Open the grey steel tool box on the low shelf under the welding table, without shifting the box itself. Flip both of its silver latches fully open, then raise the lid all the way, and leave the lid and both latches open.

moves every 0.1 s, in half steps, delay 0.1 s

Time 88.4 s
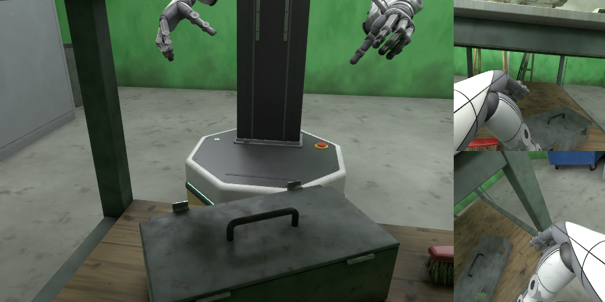C524 R474524486554558438416535459103t509490633i525612635m507613635r489613631e455466610 L572527451432566467488535593104t509510633i525388635m506387635r489387631e624474567

hold
R500504500 L499504498
R500512500e500512500 L499512498e500512500
R499524498e498526501 L500524500e503526501
R499534498e498538501 L500534500e503536501
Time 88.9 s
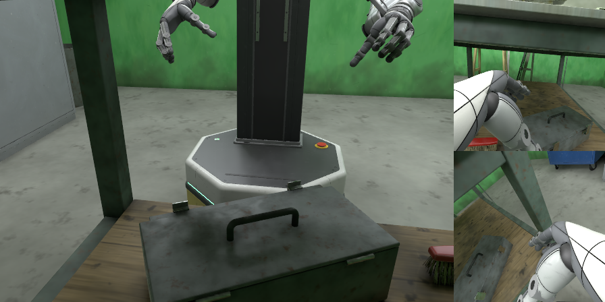C524 R474527486554558438416535459103t509490633i525612635m507613635r489613631e455469610 L572530451432566467488535593104t509510633i525388635m506387635r489387631e624477567

R499544498e502542499 L499542498e498542501
R500554500e506544498 L499552498e493546498
R500548500e504542499 L500548500e496544499
R500540500e500540500 L500542500e500540500
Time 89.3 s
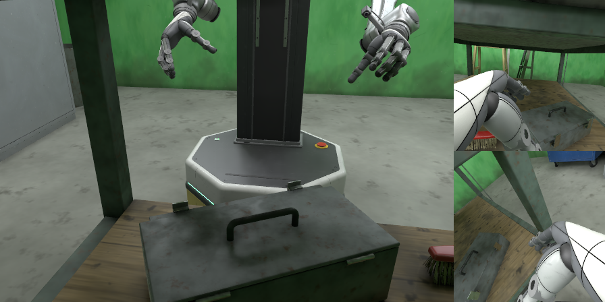C524 R474538486554558438416535459103t509490633i525612635m507613635r489613631e456479610 L572541450432566467488535593104t509510633i525388635m506387635r489387631e623487567

R499538498e500540500 L500540500e500540500
R499540498e500540500 L499540498e500540500
R500538500e500540500 L499538498e502538499
R500538500e500538500 L500538500e500538500
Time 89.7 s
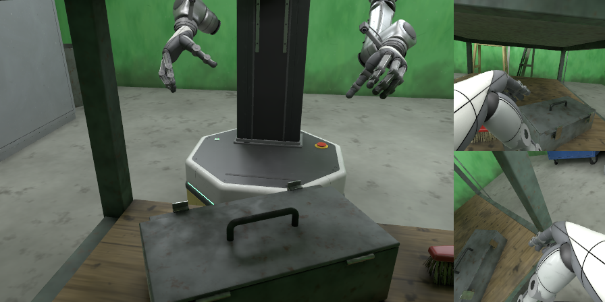C524 R474546486554558438416535459103t509490633i525612635m507613635r489613631e456487610 L572550450432566467488535593104t509510633i525388635m506387635r489387631e623496567

R500538500e498538501 L500536500e501538502
R499538498e498540501 L500538500e503538501
R499540498e500540500 L500542500e500540500
R500538500e500540500 L500538500e500540500
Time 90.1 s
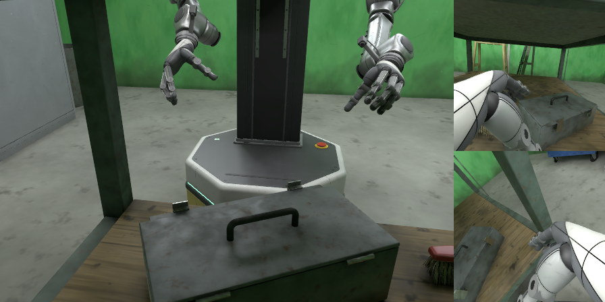C524 R474556485554558438416535459103t509490633i525612635m507613635r489613631e456496610 L572560451432566467488535593104t509510633i525388635m506387635r489387631e623504567

R498540501e500540500 L499538498e500540500
R498540501e500540500 L499540498e502540499
R499538498e500540500 L500540500e502540499
R499532498e496540501 L500532500e504536501
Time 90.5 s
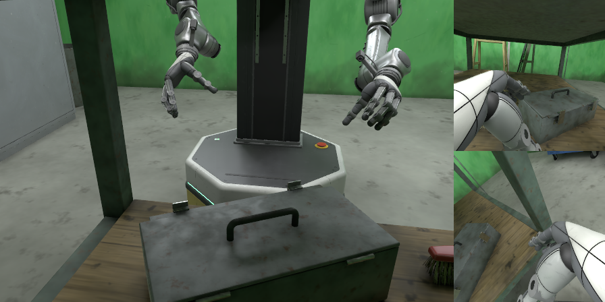C524 R474564486554558438416535459103t509490633i525612635m507613635r489613631e456505610 L572567451432566467488535593104t509510633i525388635m506387635r489387631e623513567

R500522500e494532502 L500522500e507530502
R500510500e496516501
hold
hold
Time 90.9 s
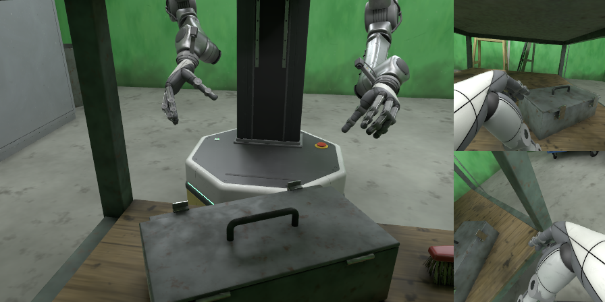C524 R474567486554558438416535459103t509490633i525612635m507613635r489613631e455509610 L572570451432566467488535593104t509510633i525388635m506387635r489387631e625517567

L499502498
hold
R502502499t500501500i500499500m500499500r500499500 L497502499t500499500i500501500m500501500r500501500
R514506486498500507500t501504501i500496501m500496500r500496500 L489502493499502496500t501496501i500504501m500505500r500505500
R530510470497502516500t501507501i500493501m500492500r500492500 L478504486497504492500t501493501i500507501m500508500r500508500
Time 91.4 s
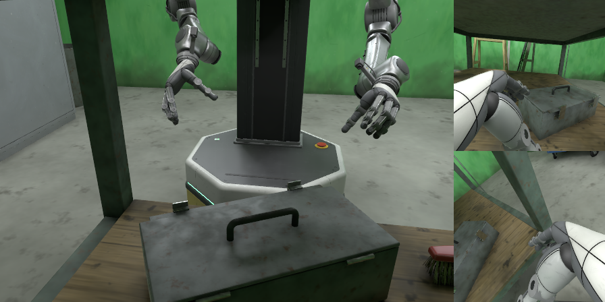C524 R475567485553558438415533459103t509492633i525610635m507611635r489612631e458510609 L571570450433566467489535593103t509508633i525389635m506389635r489389631e624518567

R543514453499502526500t501509500i500491500m500490500r500490500e578546462 L469506477498508488500t502490500i500510500m500510500r500510500
R552518437501500532500t502510500i500490500m500489500r500489500e564558441 L460508472497510486500t502489500i500511500m500510500r500510500
R551520427501496534500t502510500i500491499m500489500r500489500e528564424 L457508468497510484500t502491500i500509499m500511500r500510500
R541520424501494534500t502510500i500490500m500489500r500489500e489568408 L453508470497510484500t501491500i500509500m500511500r500511500
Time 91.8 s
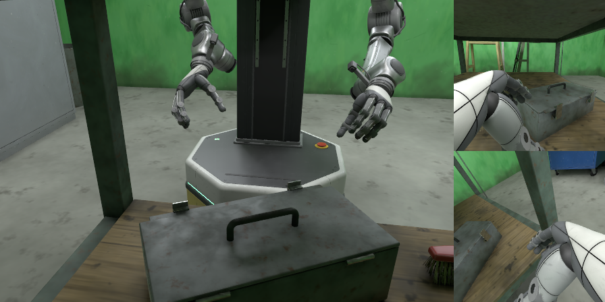C524 R484571474540567438410516459081t511502634i525600636m506600635r489600631e471522597 L564572445437571469497538593080t511497634i525401636m506400635r489400631e627522558

R532518423503490533500t502510500i500490500m500489500r500490500e472564402 L453506470497510484500t502490500i500510500m500511500r500511500
R523516422505484532500t502510500i500495500m500495500r500495500e460558398 L456506471495512485500t502490500i500505500m500505500r500505500
R516514424506480530500t501503500i500496500m500495500r500495500e461548401 L456508471495512485500t501497500i500505500m500505500r500505500
R506512428507478527500t500503500i500496500m500496500r500496500e474536414 L453508470497510484500t500497500i500504500m500504500r500504500
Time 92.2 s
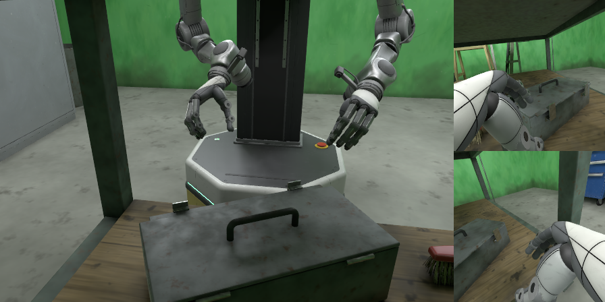C524 R490575457527577442413494451058t513514634i525589636m506589635r489589631e464535575 L554574439443577472510540591058t513486634i525411635m506411635r489411631e630526544

R501510430507478525500t500505500m500498500r500497500e478526421 L453506470497510484500t500496500m500502500
R498508433507476525500t500499500i500499500e473520425 L456506471497510484500t500501500i500501500r500501500
R494508436507474525500t499500500i500499500m500499500e466516429 L456506471497510484500t499500500i500501500m500501500
R491508439504474524500t500499500m500499500e463512432 L454506472497512484500t500501500m500501500
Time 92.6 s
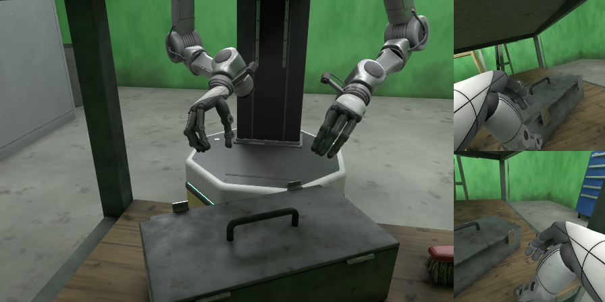C524 R490578442520585451425481436054t513516634i525586636m506586635r489586631e458540558 L545576432451583473521541589054t513484634i525414636m506414635r489414631e633530527

R490504442504474522500t500501500e471508442 L456506471495512485500t500499500
R487504445505472521500e470504445 L456506471495510485500
R486504448505472521500e458500441 L454506472497510484500t500499500
R484502448503472520500e450496437 L455506474497512484500
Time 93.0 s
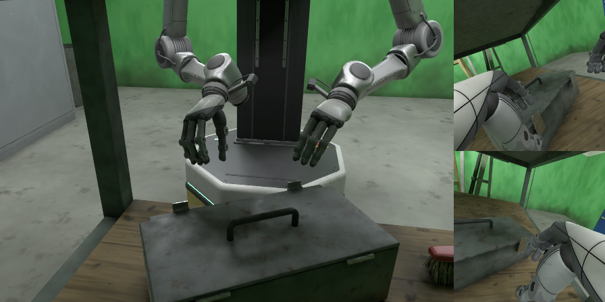C524 R487580427513590459447471420053t513516634i525585636m506585635r489586631e450541544 L534578424461588474535540585053t513484634i525415636m506415635r489414631e631532510

R482502449503472520500e446492438 L456504471497512484500
R483502451503472520500 L454504472497510484500
R481502452503470520500 L454506472495510485500
R480502454502470518500 L454504472495510485500
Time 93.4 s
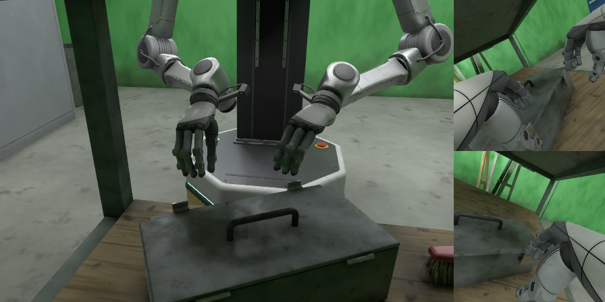C524 R484581417508592463468467411053t513516634i525585636m506585635r489586631e439539531 L525580419468591474545538581053t513484634i525415636m506415635r489414631e626532494

R480500454502470518500 L454504472497512484500
R478502455502470518500 L454504472497512484500
R479500459501474515500e451470445 L462504475497508486500e469494441
R478498463500478511500e457472451 L469502479497504492500e472494457
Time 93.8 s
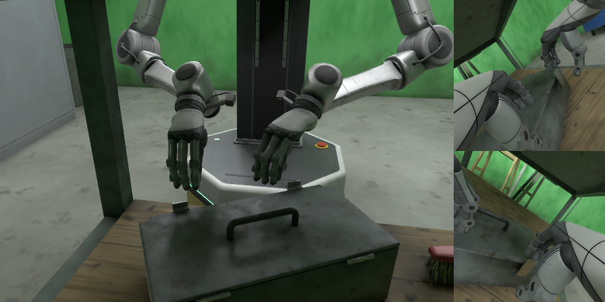C524 R479582407502594466494466406053t513516634i525585636m506585635r489586631e428533518 L515582412477594474556535575053t513484634i525415636m506415635r489414631e619531480

R483500470500482506500e470476462 L476500485e478498474
R484500474501488502500e479482471 L483500489e482500485
R490498484500494500500e490490482 L492498494e489502493
Re495496493 L497498499e495502498
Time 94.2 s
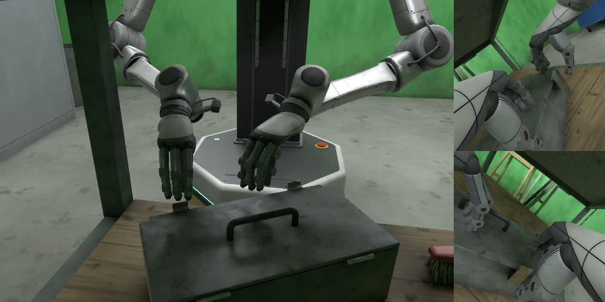C524 R475582400503594466507466406053t513516634i525585636m506585635r489586631e423529512 L511582409479594473557534574053t513484634i525415636m506415635r489414631e615531476

R500498500 Le497500499
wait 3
R501498502 L501498502
R501496502
hold
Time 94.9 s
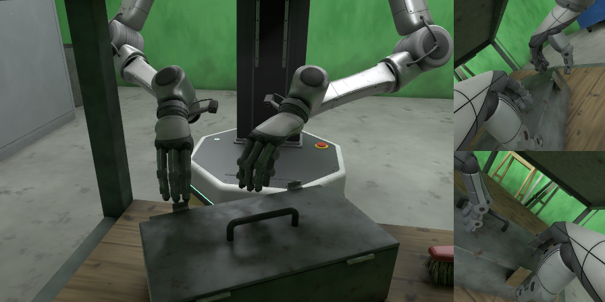C524 R475582400503594466507466406053t513516634i525585636m506585635r489586631e422529512 L511582409479594473557534574053t513484634i525415636m506415635r489414631e615531476

R501498502 L501498502
hold
hold
R502502499 L502514499
R501508497 L501530497
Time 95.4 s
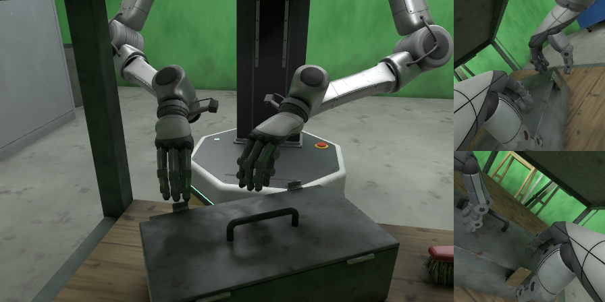C524 R475582400503594466507466406053t513516634i525585636m506585635r489586631e423529512 L511584409479594473557534574053t513484634i525415636m506415635r489414631e615532476

R499514498 L500534500
R500518500 L500532500
R501518502 L500526500
R501514502 L501520502
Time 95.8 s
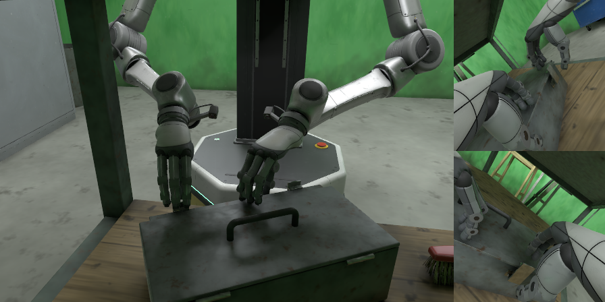C524 R475586400503594466507466406053t513516634i525585636m506585635r489586631e425530513 L511590408478594472557535574052t513484634i525415636m506415634r489414631e612534480

L503520503501500497500
R501502502
hold
R500500500 Lm501501503
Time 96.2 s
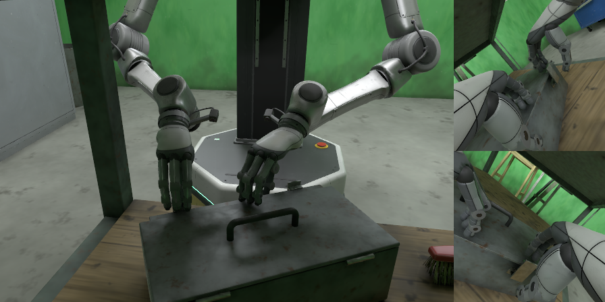C524 R475587400503594466507466406053t513516634i525585636m506585635r489586631e426531513 L511590408478593471557536574054t513484634i525414636m506414634r489414631e612534481

R500500500
R498508505 L501522502
R497516510 L501526502i500502500
R498518511 L501528502m501501504
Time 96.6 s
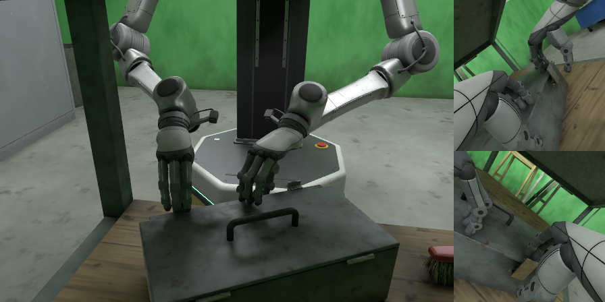C524 R475589401502594466507466406053t513516634i525585636m506586635r489586631e427531514 L511590408478593470557537573053t513484634i525414636m506414634r489414631e611535482

R498518511
R494516513
R493516517i500497500m500494500
R493516522i500495500m500492500 Lm501501505
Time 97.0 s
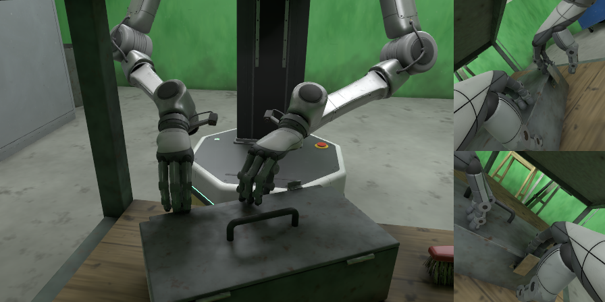C524 R474590404503593464507464407061t513516634i525592636m507594636r489586631e427532517 L511590408478592469557538573053t513484634i525415636m507414634r489414631e611535483

R490516525i499492500m499488500
R487522530i499488499m499485499e488498519
R486528532i499487499m499480498 Li500499500
R485536537i499487499m499480497 Li500499500
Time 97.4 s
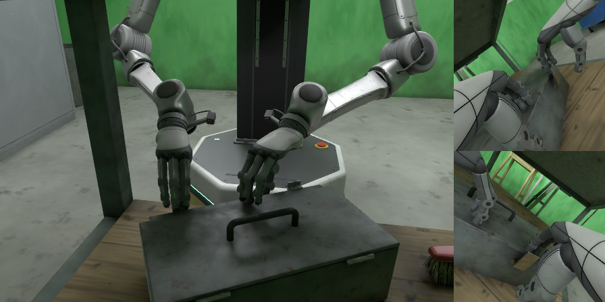C524 R472593410503594465507465407048t513516634i525581635m506581635r489586631e426533522 L511590408478592469557538573052t513484634i525415636m506415635r489414631e611535483

R491532522i500498500m500491498 L500528500
R494526519i500503501m500500499
R496522512i500505501m500507501
R498520507i500505501m500509502 L501530502
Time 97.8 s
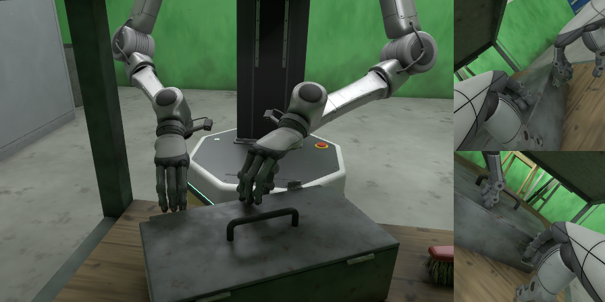C524 R471598413503594466507466406048t513516634i525584636m506579634r489586631e428534527 L511590408478592469557538573052t513484634i525415636m507415635r489414631e611535483

R499516503
R500514500 Lm500499504
Ri500498500
Rm500501500
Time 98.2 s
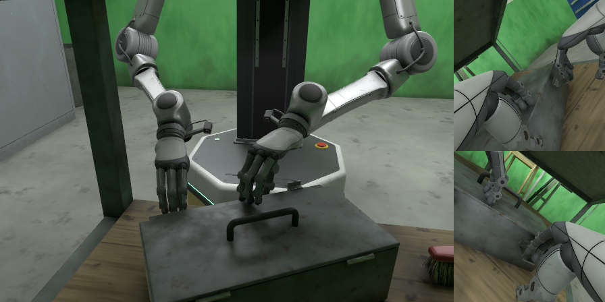C524 R471599413503594465507465407053t513516634i525588636m506584635r489586631e429535528 L511590408478592469557538573052t513484634i525415636m506415635r489414631e611535483

Ri501496499
R498506501503498501500 L501526502
R500486500503494501500i500495500 L503514501509494497500
R504460501502490499500m500501500 L505496502509484497500m501499504
R518434498502484499500e434462468 L512476504509478497500e498500501
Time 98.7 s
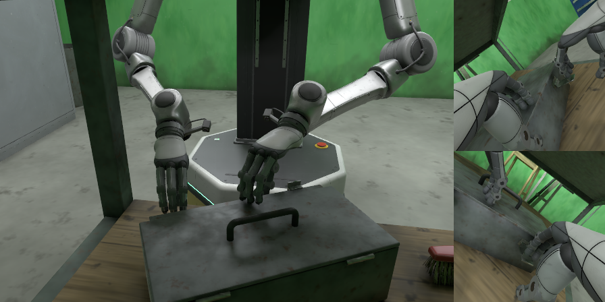C524 R471595413504594466510465407052t513516634i525584635m506585635r489586631e424533527 L511589409479593470553536577053t513484634i525415636m507413638r489414631e610536484

R535422496501478502500i500501500e432454452 L520456510506474498500e503502509
R553432488500476500500e456462441 L531450517501472497500m499501498e505504526
R569450480502478499500e485474433 L541458520501470497500m499501497e505508538
R579470472502478499500e506486428 L548472523500470500500m499501497e505508549
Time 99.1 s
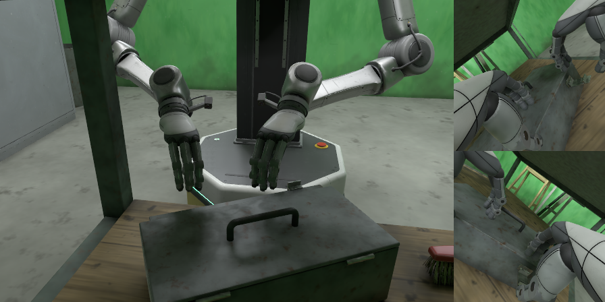C524 R482582411509594467526466410052t513516634i525585635m506586635r489586631e415525515 L518580411487594469536534587053t513484634i525415636m506415637r489414631e612537489

R582492469500478500500e524494430 L554488526500470500500m500500498
R578516468500478500500e538502438 L554504526499470498500
R568534470500480500500e545508448 L549518525499472498500
R545540478499486498500 L536528519499476498500
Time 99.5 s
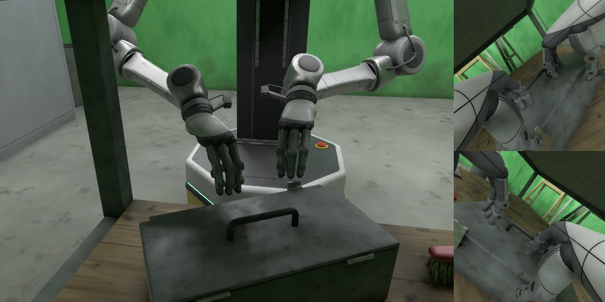C524 R499584404514594469540466415052t513516634i525585635m506586635r489586631e422525501 L529581417494594467516534593053t513484634i525415636m506415635r489414631e612539502

R523536488499492498500 L522532514500480500500
R508532497 L510528509500486500500
R501528502 L504524505
R499522503 L503514501
